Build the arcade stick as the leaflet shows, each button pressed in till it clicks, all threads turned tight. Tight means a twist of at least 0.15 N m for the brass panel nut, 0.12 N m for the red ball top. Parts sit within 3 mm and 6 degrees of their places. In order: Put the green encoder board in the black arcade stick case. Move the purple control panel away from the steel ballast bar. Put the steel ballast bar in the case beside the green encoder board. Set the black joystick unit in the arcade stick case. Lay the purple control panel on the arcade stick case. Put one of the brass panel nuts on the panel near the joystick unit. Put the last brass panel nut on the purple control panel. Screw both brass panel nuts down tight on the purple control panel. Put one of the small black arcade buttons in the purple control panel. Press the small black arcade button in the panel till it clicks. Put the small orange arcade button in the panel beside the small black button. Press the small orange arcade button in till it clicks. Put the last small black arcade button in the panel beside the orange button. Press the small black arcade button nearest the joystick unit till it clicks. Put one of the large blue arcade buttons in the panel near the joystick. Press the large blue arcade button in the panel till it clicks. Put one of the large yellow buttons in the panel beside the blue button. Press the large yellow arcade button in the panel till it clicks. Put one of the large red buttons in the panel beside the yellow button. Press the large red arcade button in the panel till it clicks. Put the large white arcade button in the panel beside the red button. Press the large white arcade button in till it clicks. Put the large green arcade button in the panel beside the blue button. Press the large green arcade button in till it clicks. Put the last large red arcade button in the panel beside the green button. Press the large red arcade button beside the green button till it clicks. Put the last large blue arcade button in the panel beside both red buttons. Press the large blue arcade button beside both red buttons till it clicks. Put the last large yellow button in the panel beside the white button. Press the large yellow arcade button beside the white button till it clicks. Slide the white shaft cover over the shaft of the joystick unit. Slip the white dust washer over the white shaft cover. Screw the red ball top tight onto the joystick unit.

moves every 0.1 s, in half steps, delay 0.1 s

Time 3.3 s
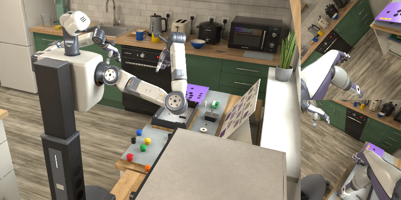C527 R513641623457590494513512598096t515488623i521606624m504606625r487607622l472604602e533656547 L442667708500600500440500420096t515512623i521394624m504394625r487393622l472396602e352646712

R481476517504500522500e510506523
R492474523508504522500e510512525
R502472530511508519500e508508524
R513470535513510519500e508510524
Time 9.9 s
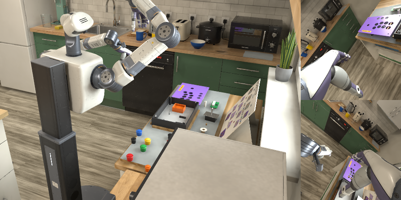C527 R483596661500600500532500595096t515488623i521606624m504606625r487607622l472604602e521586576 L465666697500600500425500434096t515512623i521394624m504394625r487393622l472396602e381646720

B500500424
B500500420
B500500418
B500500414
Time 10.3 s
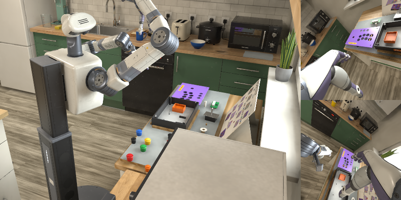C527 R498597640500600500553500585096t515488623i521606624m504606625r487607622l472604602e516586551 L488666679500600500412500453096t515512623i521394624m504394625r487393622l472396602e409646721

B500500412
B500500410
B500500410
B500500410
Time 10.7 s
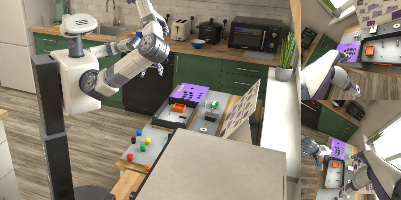C527 R507597614500600500573500569096t515488623i521606624m504606625r487607622l472604602e503586524 L508666654500600500403500476096t515512623i521394624m504394625r487393622l472396602e441646715

B500500410
B500500411
B500500413
B500500417
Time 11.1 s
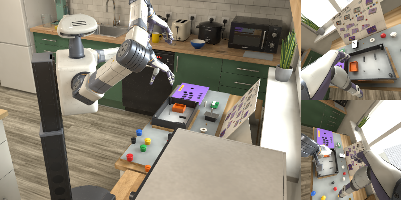C527 R509597590500600500586500551096t515488623i521606624m504606625r487607622l472604602e483586500 L519666629500600500400500498096t515512623i521394624m504394625r487393622l472396602e471646700

B500500419
B500500424
B500500428
B500500431
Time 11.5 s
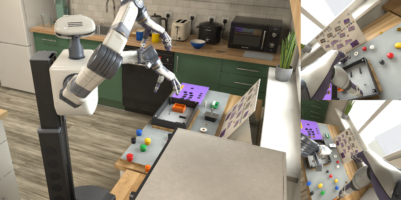C527 R506597561500600500596500527096t515488623i521606624m504606625r487607622l472604602e460586484 L525666596500600500403500524096t515512623i521394624m504394625r487393622l472396602e494646681

B500500436
B500500443
B500500450
B500500456
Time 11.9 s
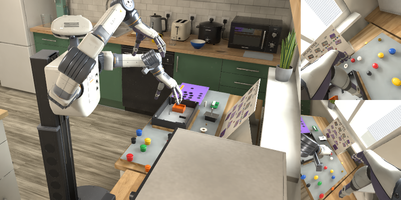C527 R498596542500600500600500509096t515488623i521606624m504606625r487607622l472604602e440586474 L524666573500600500409500542096t515512623i521394624m504394625r487393622l472396602e510646662

B500500462
B500500469
B500500477
B500500485
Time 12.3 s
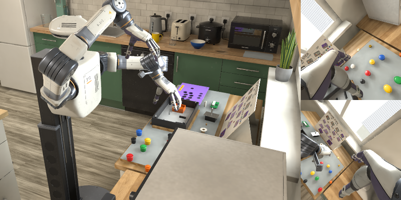C527 R493596532500600500600500498096t515488623i521606624m504606625r487607622l472604602e427586471 L522666560500600500414500552096t515512623i521394624m504394625r487393622l472396602e517646650

B500500493
hold
hold
hold
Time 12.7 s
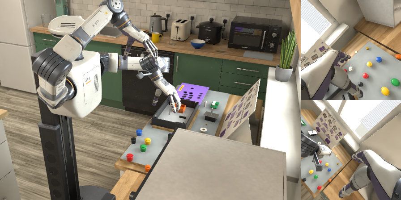C527 R491596529500600500600500495096t515488623i521606624m504606625r487607622l472604602e423586470 L521666556500600500416500554096t515512623i521394624m504394625r487393622l472396602e519646646

hold
hold
E509499
E529497
E559494
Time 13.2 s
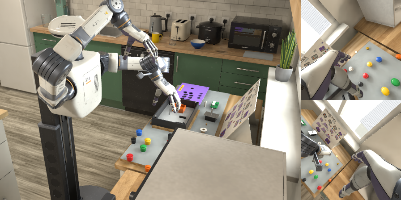C527 R491596529500600500600500495096t515488623i521606624m504606625r487607622l472604602e423586470 L521666556500600500416500554096t515512623i521394624m504394625r487393622l472396602e519646647

E591491
E621489
E645486
E660485
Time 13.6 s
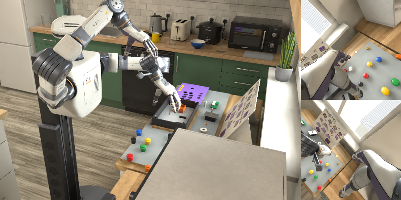C527 R491596529500600500600500495096t515488623i521606624m504606625r487607622l472604602e423586470 L521666556500600500416500554096t515512623i521394624m504394625r487393622l472396602e519646647

E667484
E664484
E653485
E633487
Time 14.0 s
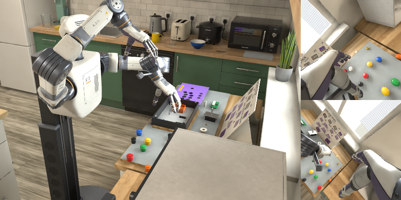C527 R491596529500600500600500495096t515488623i521606624m504606625r487607622l472604602e423586470 L521666556500600500416500554096t515512623i521394624m504394625r487393622l472396602e519646647

E606490
E574493
hold
hold
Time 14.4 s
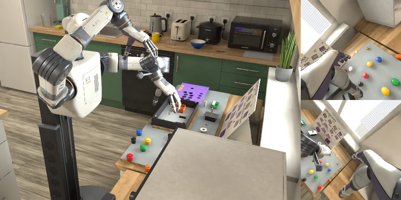C527 R491596529500600500600500495096t515488623i521606624m504606625r487607622l472604602e423586470 L521666556500600500416500554096t515512623i521394624m504394625r487393622l472396602e519646647

hold
hold
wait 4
Li501500500r500507501l500501500
Li502500500m501500500r500533498l502518507
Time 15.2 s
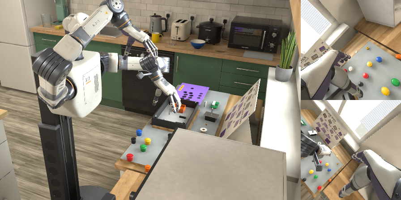C527 R491596529500600500600500495096t515488623i521606624m504606625r487607622l472604602e423586470 L521666556500600500416500554096t515512623i521394624m504394625r487393622l472396602e519646647

Lm502500500r502561474l505549500
Li502500500r502555453l507562474
Lr504530452l505543455
Lr502507473l503515461
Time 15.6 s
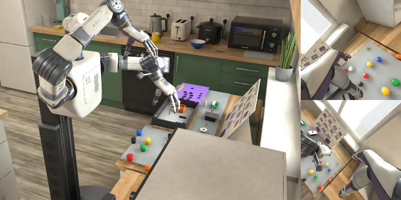C527 R491596529500600500600500495096t515488623i521606624m504606625r487607622l472604602e423586470 L521666556500600500416500554096t515512623i523395624m506394625r489453597l475446602e519646647

Ll501500480
Lr500500494
L506502508t500490501i500514501m500511500l501500497
L519508523t500488501i500515501m500512500
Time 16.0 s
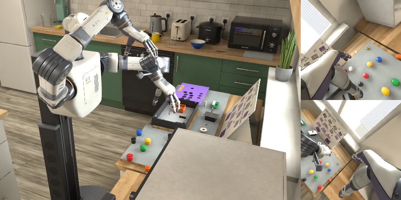C527 R491596529500600500600500495096t515488623i521606624m504606625r487607622l472604602e423586470 L521666556500600500416500554096t515512623i524395624m506394625r490460569l479461561e519646647

L535516545500498500500t500487501i500513500m500512500l500500499
L552524568500496500500t500488500i500511500m500512500
L563530584500496500500t500487500i500512500m500512500
L571534592500496500500t500488500i500512500m500512500
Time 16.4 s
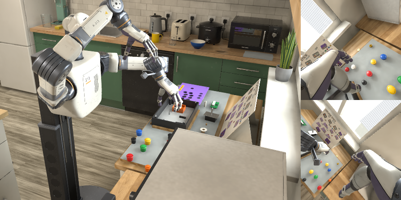C527 R491596529500600500600500495096t515488623i521606624m504606625r487607622l472604602e423586470 L526669564500600500415500553072t515497624i524412625m506409625r490460566l479461560e517648655

L571534592500496500500t500489500i500512500m500512500
L571534594500494500500t500490500i500511500m500512500e461510591
L571534594t500490500i500505500m500511500
L571532592500496500500t500492500i500504500m500505500
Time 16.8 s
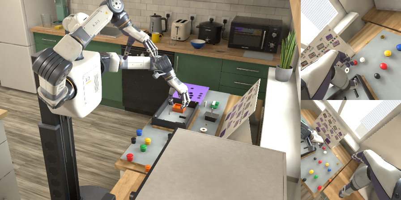C527 R491596529500600500600500495096t515488623i521606624m504606625r487607622l472604602e423586470 L538675579500600500414500551045t515484624i524426626m506423625r490460566l479461560e511652673

L571532590500496500500t500497500m500504500
L571532592500494500500t500501500i500501500m500501500
L571534592t500494499i499504499m500505499r500499499l500500499
L571534592500496498500t500498500i500501500m501500500r500499500l500501500
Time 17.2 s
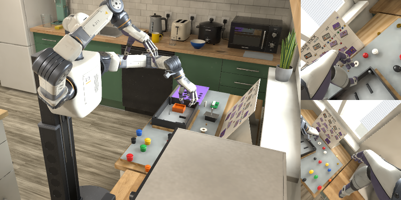C527 R491596529500600500600500495096t515488623i521606624m504606625r487607622l472604602e423586470 L554682599499600500412499548030t515477625i524432626m506431625r490460566l479461560e503654686

L571534592500496498500i500499500l500501500
L571532592500494498500i500498500m500498500r500500501e475494531
L571534594500494500500i500499500
L573532594l500499500
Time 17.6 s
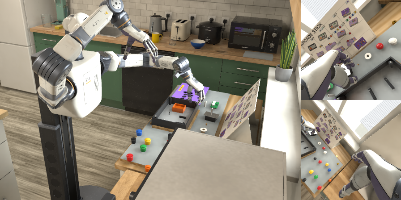C527 R491596529500600500600500495096t515488623i521606624m504606625r487607622l472604602e423586470 L568688617500600500411500545028t515474624i524432625m507432625r490459566l479462560e497654694

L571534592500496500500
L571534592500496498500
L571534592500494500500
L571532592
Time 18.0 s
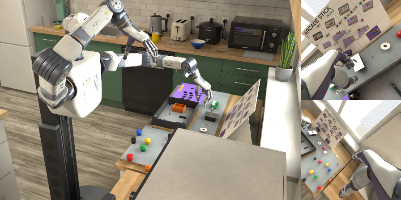C527 R491596529500600500600500495096t515488623i521606624m504606625r487607622l472604602e423586470 L580694633499600499410500543028t515475624i524432625m506431625r490460566l478461560e495655696

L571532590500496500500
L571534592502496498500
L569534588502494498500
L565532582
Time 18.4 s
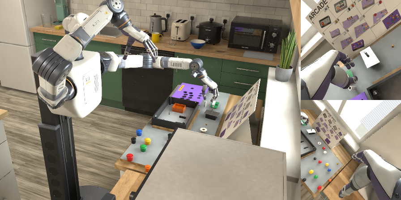C527 R491596529500600500600500495096t515488623i521606624m504606625r487607622l472604602e423586470 L596701653499600499408499540028t515475624i524432625m506431625r490460566l478461560e498657692

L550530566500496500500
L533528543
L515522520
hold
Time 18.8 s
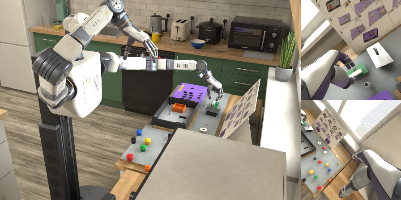C527 R491596529500600500600500495096t515488623i521606624m504606625r487607622l472604602e423586470 L606707666499600499407499538028t515475624i524432625m506431625r490460566l478461560e503659684

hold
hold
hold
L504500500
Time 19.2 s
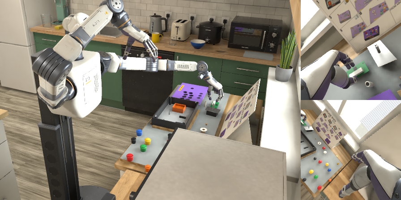C527 R491596529500600500600500495096t515488623i521606624m504606625r487607622l472604602e423586470 L606709667499600499407500538028t515475624i524432625m506431625r490460566l478461560e504659683

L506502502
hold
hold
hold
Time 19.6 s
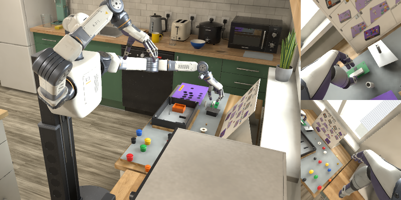C527 R491596529500600500600500495096t515488623i521606624m504606625r487607622l472604602e423586470 L607709667499600499407500538028t515475624i524432625m506431625r490460566l478461560e504659682

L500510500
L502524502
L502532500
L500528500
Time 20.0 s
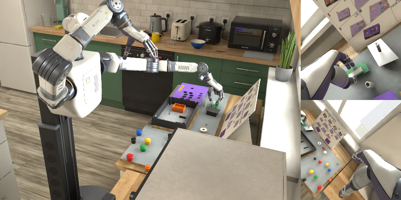C527 R491596529500600500600500495096t515488623i521606624m504606625r487607622l472604602e423586470 L607711667499600500407500538028t515475624i524432625m506431625r490460566l478461560e505660682

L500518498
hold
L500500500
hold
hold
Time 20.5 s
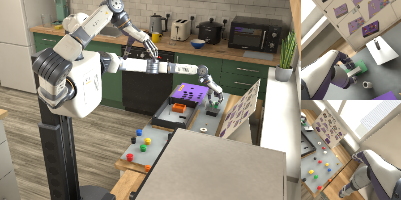C527 R491596529500600500600500495096t515488623i521606624m504606625r487607622l472604602e423586470 L607715667499600500407500538028t515475624i524432625m506431625r490460566l478461560e505662681

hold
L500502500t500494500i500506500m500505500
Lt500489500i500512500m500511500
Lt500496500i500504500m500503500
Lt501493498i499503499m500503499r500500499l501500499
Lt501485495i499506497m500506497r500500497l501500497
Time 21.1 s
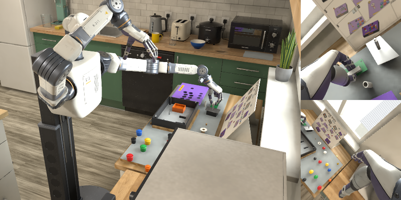C527 R491596529500600500600500495096t515488623i521606624m504606625r487607622l472604602e423586470 L607715667499600499407500538013t515467625i524440626m506439625r490460566l478461560e505662681

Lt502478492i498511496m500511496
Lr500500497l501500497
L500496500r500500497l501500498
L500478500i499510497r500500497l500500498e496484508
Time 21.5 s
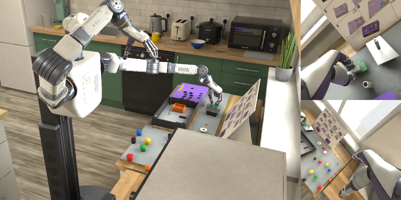C527 R491596529500600500600500495096t515488623i521606624m504606625r487607622l472604602e423586470 L607715667499600500407500538009t515464623i523440625m507440624r490460564l479461557e505662681

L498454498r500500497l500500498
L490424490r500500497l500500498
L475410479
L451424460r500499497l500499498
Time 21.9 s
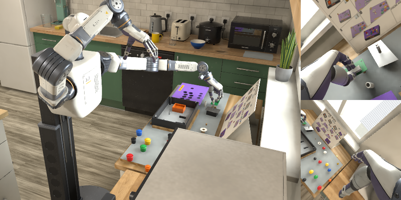C527 R491596529500600500600500495096t515488623i521606624m504606625r487607622l472604602e423586470 L607707666499600499407500538009t515464623i524440625m507440625r490460560l479461554e504658684

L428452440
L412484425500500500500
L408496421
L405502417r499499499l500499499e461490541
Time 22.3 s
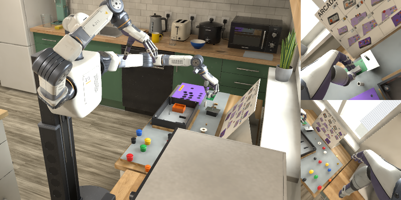C527 R491596529500600500600500495096t515488623i521606624m504606625r487607622l472604602e423586470 L595696656500600500407500538009t515464623i524440625m507440625r490459557l479460552e496655695

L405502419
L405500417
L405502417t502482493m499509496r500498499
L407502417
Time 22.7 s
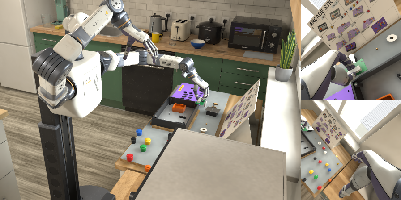C527 R491596529500600500600500495096t515488623i521606624m504606625r487607622l472604602e423586470 L576697641501600500407500537009t515464623i524440625m507440625r490458556l478459551e489653702

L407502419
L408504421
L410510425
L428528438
